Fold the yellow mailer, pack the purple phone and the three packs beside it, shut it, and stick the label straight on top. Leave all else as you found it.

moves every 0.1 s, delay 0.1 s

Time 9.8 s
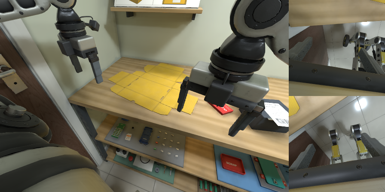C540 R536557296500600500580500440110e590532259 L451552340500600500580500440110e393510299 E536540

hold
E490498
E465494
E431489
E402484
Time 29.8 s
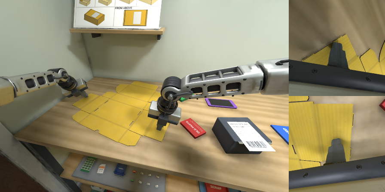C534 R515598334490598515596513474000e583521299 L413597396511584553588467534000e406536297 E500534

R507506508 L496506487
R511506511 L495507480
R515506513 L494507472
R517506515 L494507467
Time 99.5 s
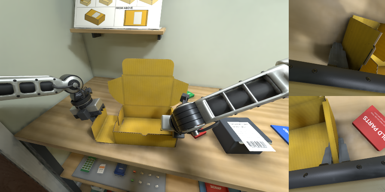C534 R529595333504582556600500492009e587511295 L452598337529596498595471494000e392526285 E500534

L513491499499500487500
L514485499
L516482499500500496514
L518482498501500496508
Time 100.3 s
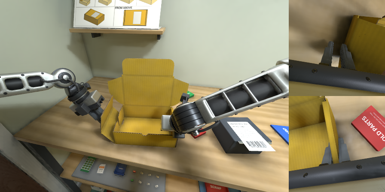C534 R529595333504582556600500492009e587511295 L460588336547588500588453494018e389527282 E500534

L507492498503498494511
L503491499503498495500
L502490499504498495505
L508492499503498497500
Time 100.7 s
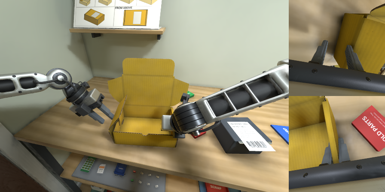C534 R529595333504582556600500493009e587511294 L463584334554584506584447495043e386527279 E500534

L514496499502498499494e503495503
L520499500501499501500e509492510
L521500499500500504489e514488514
L517501500500500510500e518486517
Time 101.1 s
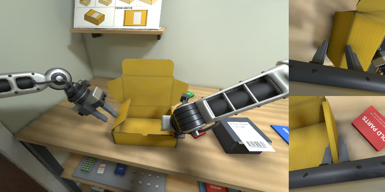C534 R529595333504582556600500493009e587511295 L469582334555583511583445495041e386526279 E500534

L514505500500500514497e522484519
L511509500500501517500
L505512500500500519500
L501513500502500519500
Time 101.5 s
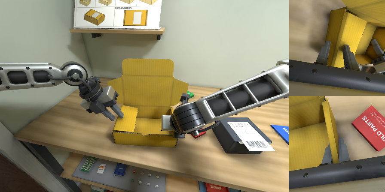C534 R529595333504582556600500493009e587511295 L474581333539591511592461494031e395518286 E500534

L498515500503499519500
L496516499504499519500
L494517499507499517495
L494515503512499511500
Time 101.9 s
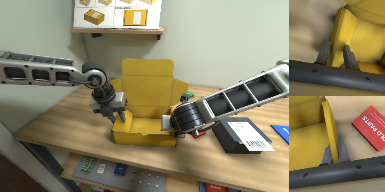C534 R529595333504582556600500493009e587511295 L474586333514598516599487494031e405512292 E500534

L496513508516499505491
L497511510517500502500e502496500
L497511510517500501494
L497511511518499501500
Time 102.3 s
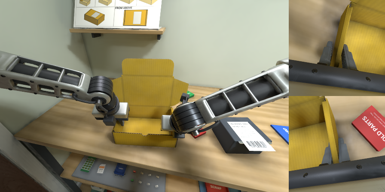C534 R529595333504582556600500493009e587511295 L473591335504593537600498493023e409510293 E500534

L496510511517499501491
L497505508510499501500
L496502506
L496500506501499501500
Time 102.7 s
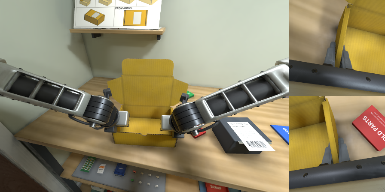C534 R529595333504583556600500492009e587511295 L474593337504583556600500493009e410512295 E500534

L496498505
hold
L496500505
L496507505
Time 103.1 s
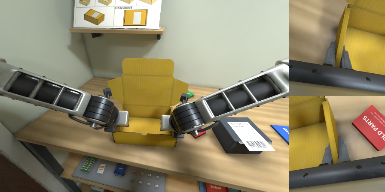C534 R528595333504583556600500492009e587511295 L474592337504582556600500493009e410512295 E500534

L496514505
L496518504
L496521503
L496523503
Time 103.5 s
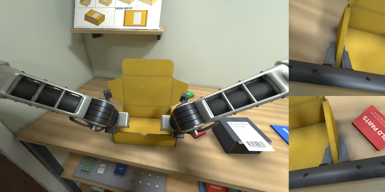C534 R529595333504583556600500492009e587512295 L474594338504581558600500492009e410513296 E500534

L496524503
L496522503499499500497
hold
hold
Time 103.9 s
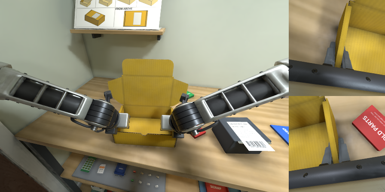C534 R529595333504583556600500492009e587512296 L474595338505582557600500492009e410514296 E500534

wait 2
R501506500501499499519 L496511503499498501519
R501496499500499499500 L496499502e499493498
R501480495497500500500 L496484497496499501500
R500464490494501501503 L497468490494500500500
